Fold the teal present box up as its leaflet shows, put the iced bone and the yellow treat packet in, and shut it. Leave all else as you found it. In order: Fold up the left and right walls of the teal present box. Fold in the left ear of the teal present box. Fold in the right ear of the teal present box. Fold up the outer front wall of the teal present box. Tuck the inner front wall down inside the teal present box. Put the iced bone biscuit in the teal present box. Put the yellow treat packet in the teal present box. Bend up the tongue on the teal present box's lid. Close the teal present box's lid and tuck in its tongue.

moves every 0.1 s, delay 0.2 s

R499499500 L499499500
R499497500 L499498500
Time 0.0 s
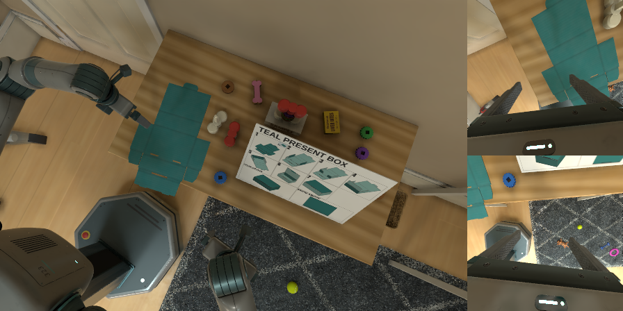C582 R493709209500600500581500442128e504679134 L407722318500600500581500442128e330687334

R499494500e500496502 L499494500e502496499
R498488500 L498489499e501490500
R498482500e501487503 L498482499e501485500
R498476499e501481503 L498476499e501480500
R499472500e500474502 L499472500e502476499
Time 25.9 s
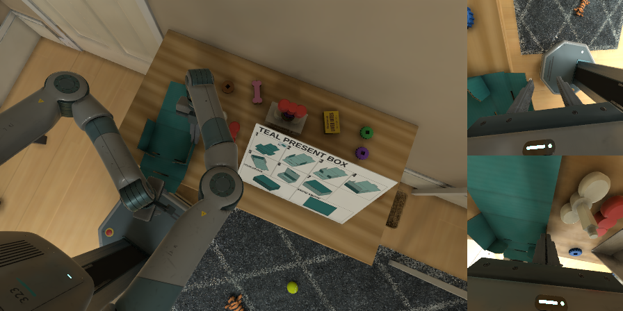C582 R459742298483586452595502470002e490663250 L430746242497599490470489405060e384675316

L514505537524499493500
L512500532523499493500
L511491528523500493500
L511489528524500493500e525480492
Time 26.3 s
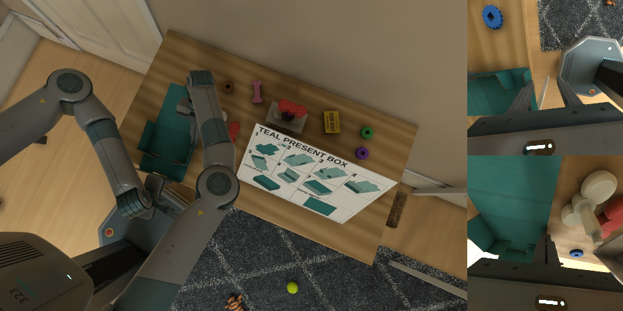C582 R459744297482585450595502470002e488664251 L433744254505599516470516406061e390670316

L511490530524500493500e529473490
L512494532524500493500e527477489
L512497533523500493500e520485491
L511500532517500495500e508490499
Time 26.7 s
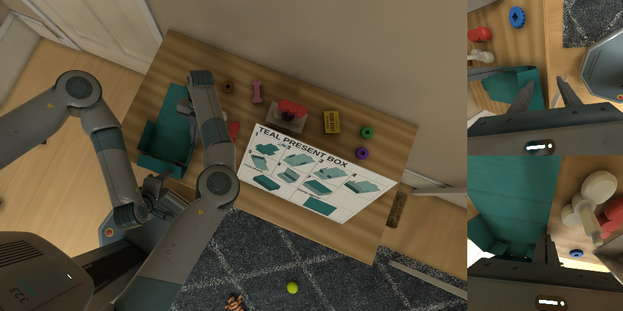C582 R459744297482585450595503469002e488664251 L436741263513590541473543414061e399664312

L511501531
L510500528
L508499523500500500484
L506497518
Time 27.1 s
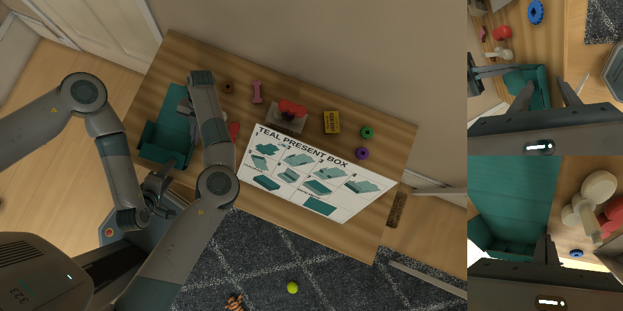C582 R459744297482585450595502469002e488664251 L440740273518581556476559423062e404660310

L505498514497500501477
L505499511493500502500
L505501509490500503500
L504502507491500503500
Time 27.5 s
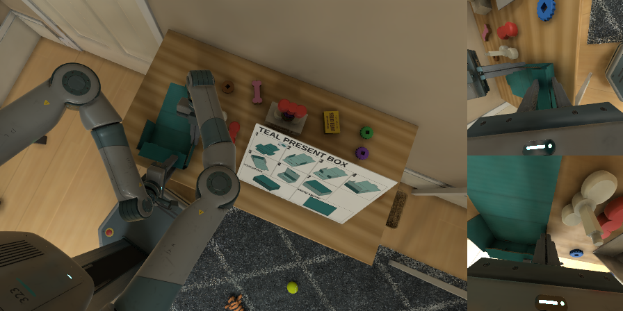C582 R459744297482585450595502470002e488664251 L441738278518581556476559423034e401656313

hold
hold
hold
hold
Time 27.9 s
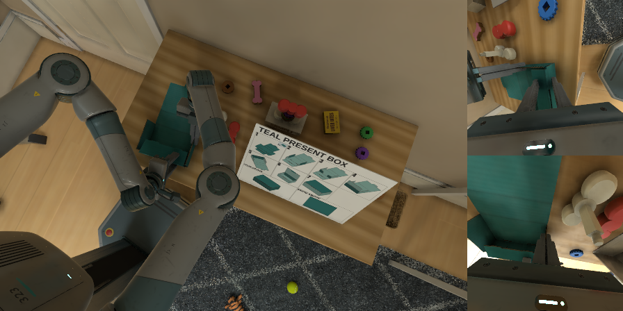C582 R459744297482585450595502470002e488664251 L442738280515586548474550418035e397653318

L486503506495500501500
L469504512489500503500e455490531
L453505518485500505500
L447506520483500506500
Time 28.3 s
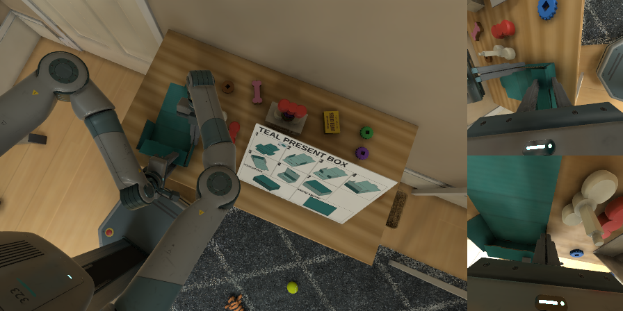C582 R458744297482585450595503469002e488664251 L442738280515587547474549417035e396653319

L453507518482499507500
L466507515481500507500
L481509509480500507500
L491510504479500507500
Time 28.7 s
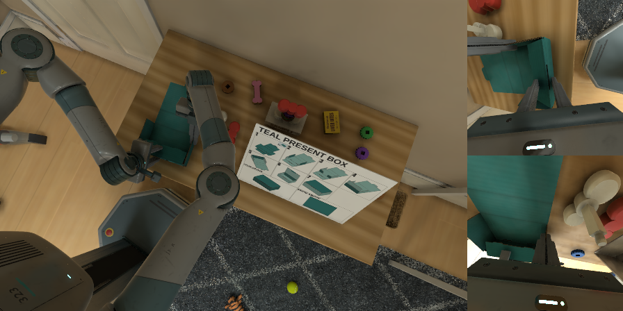C582 R458744297481585450595503469002e488664251 L426739286510594531471533410035e376649331

L497512500477499507500
L499512498477499507500
L499513496478499507500
L499512493481500506497e482505503
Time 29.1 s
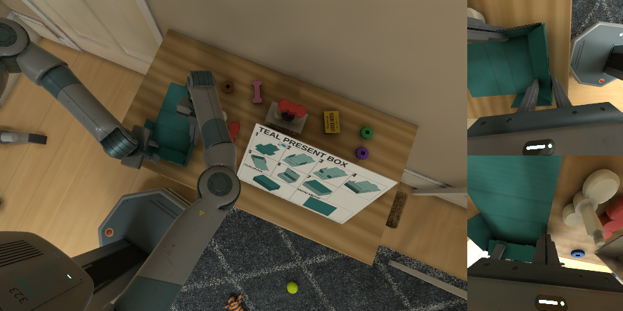C582 R458744297480585450595504468002e489664250 L421742288502600508469508405035e363646336

L499512492485500504500
L500510491490500503494
L500511491494500502500
L499511491496500501494
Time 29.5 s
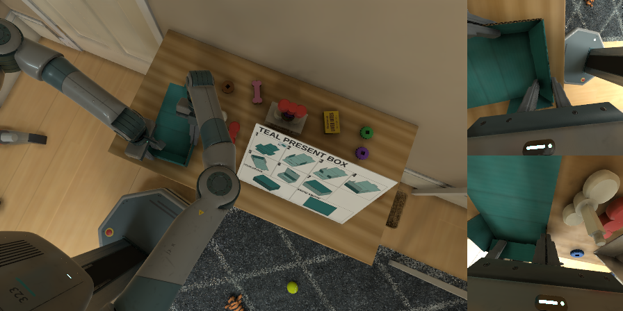C582 R458744297481585450595503470002e489664251 L420744287495599485470484406033e359648337

hold
L499509493497500501504
hold
L499508495497501501504
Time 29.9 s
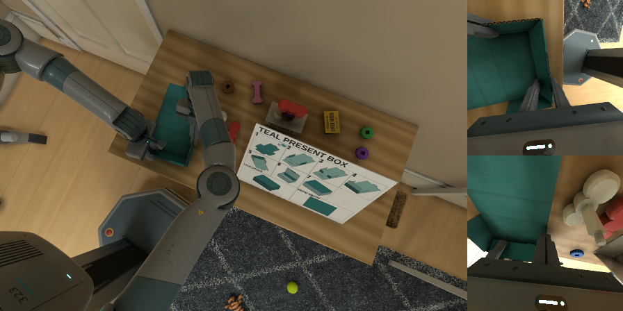C582 R458744297482585450595503470002e488664251 L420745286495598483471482406030e358648337

L500508496501501500500
L500507497505501499504
L500507498511500497500
L501506500514500496504
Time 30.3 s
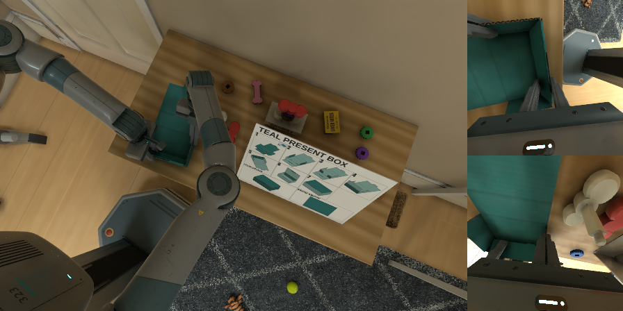C582 R458744297482585450595503470002e489664251 L420745286495599485470484406027e359649337

L501505500512500497504
L501504499506501498504
L501504498501500500504
L501504498499500500504
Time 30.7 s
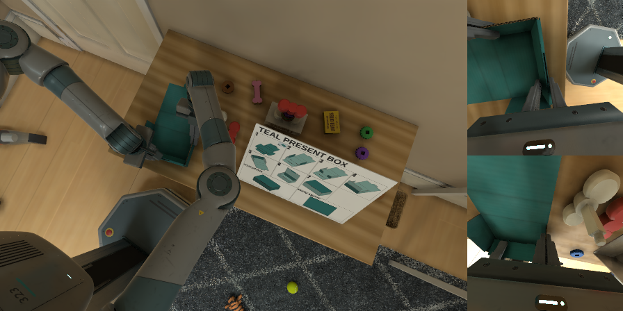C582 R458744297482585450595503470002e489664251 L420746286500600500470500405021e362649336

L501504498499500500504
L501504499499500500504
hold
L501505499499500501504
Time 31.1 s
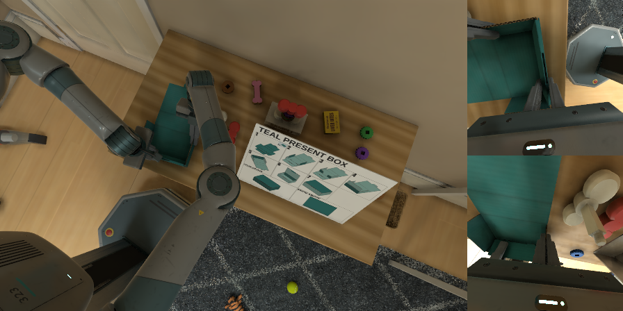C582 R458744297482585450595503470002e489664250 L420746286501600501470501405018e362649336

L501509500
L501513500499500501504
L501516500
L501518501499500501504
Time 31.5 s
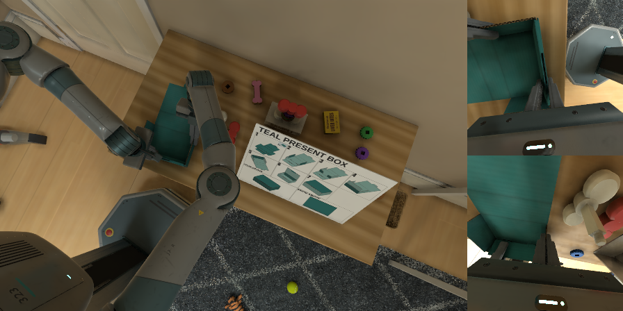C582 R458744297482585450595503470002e488664251 L420746286501600501470501405016e362649336

L501518501
L501515502500500500504
L501508502
L501501503500500500514
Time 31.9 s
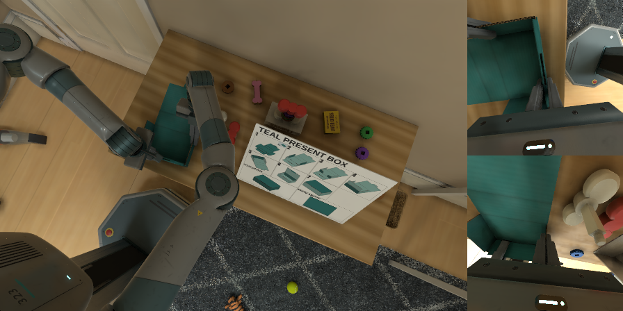C582 R458744297482585450595503470002e488664251 L420748285500600500470500405012e362650335

L501500502
L501499501
hold
hold
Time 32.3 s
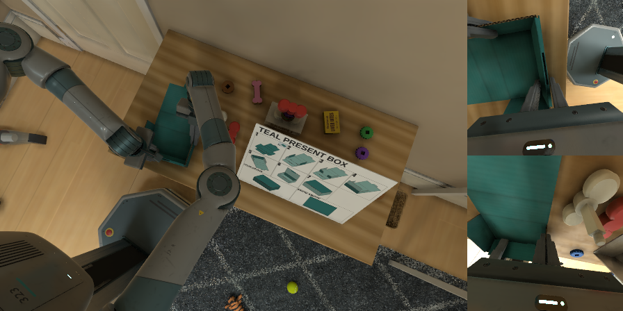C582 R458744297482585450595503470002e488664251 L420748286501600501470501405026e362650335

hold
hold
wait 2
L501499498499500501494
L501497496e496494502
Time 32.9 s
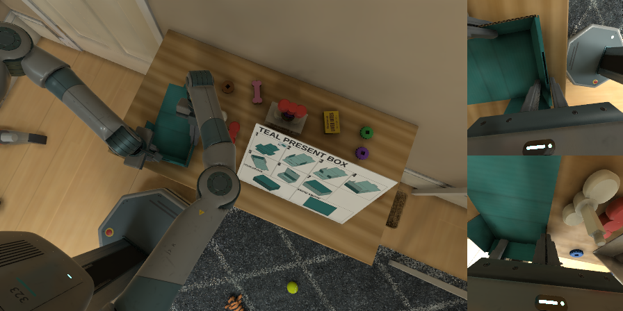C582 R458744297482585450596503471002e489664251 L420747286501600501470501405026e362650335

L502497496500499501494
L501498497
L502499498500500500494
L501500499
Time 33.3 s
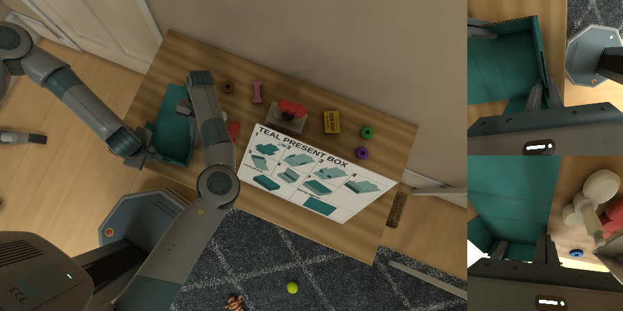C582 R458744297482584449596503471002e488664251 L420747285500600501470501404016e363649335

L502500500499500500496
hold
L502501500499500500496
hold
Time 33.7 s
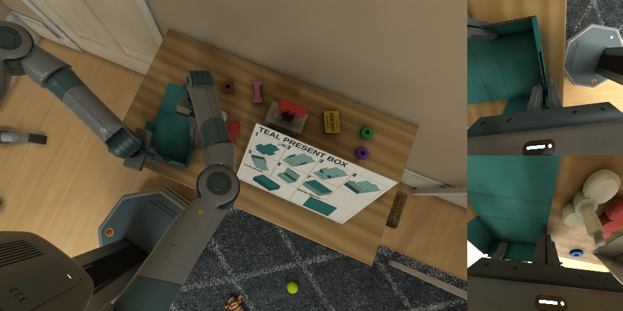C582 R458744296482584449596503471002e488664251 L420746285500600501471501404012e363649335

hold
hold
L502501501500500499497
hold
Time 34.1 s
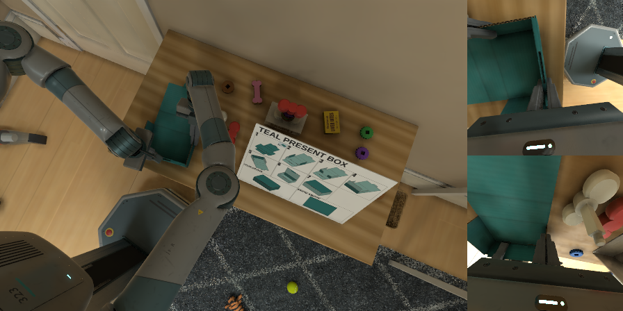C582 R458744297482584449596503471002e488664251 L420746285499600501471500404010e363649335

hold
L502505501
L502509500
L502513500
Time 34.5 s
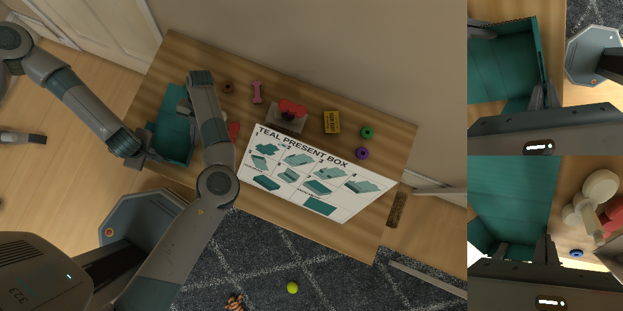C582 R458744297482584449595503470002e488664251 L420746285500600501471501404009e363649335

L501514500
L501513500
L502511500500500502500
hold
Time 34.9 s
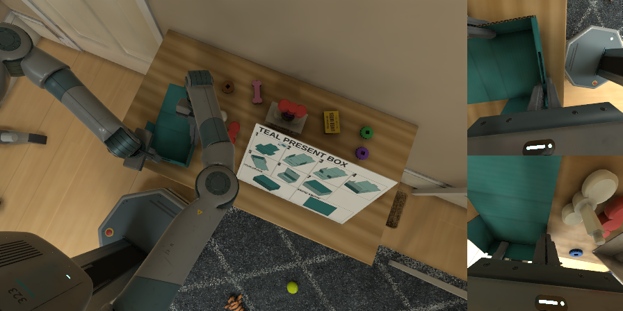C582 R459744297483585449596501471002e488664251 L420748285502600500471501404009e362650335

hold
hold
L502513501
L502514501
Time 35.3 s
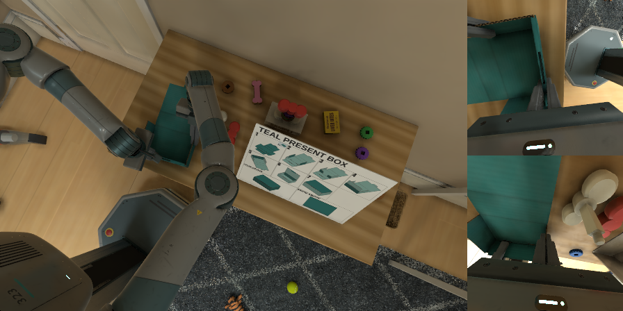C582 R459744297483585450596502470002e488664251 L420748285501600500471501404009e362650335

L502515501
L502516501
hold
hold
hold
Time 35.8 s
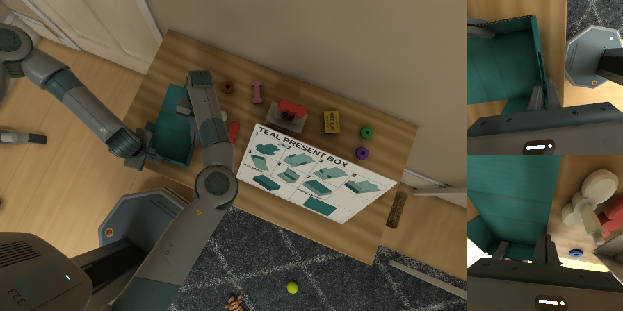C582 R459744297483585450596502470002e488664251 L420748285501600500471500404009e362651335

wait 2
L501508501500500501495
R500503500 L501504501500500501514
L501502501
R501503500500501501524
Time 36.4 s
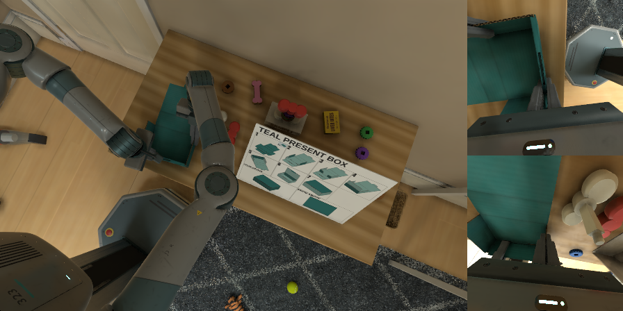C582 R459744297483585450596502470002e488664251 L420748285501600500471500404009e363651335

R503502500500500501500
R505498501500500501530 L501502499500500501486
R507481504
R505465509500500500516
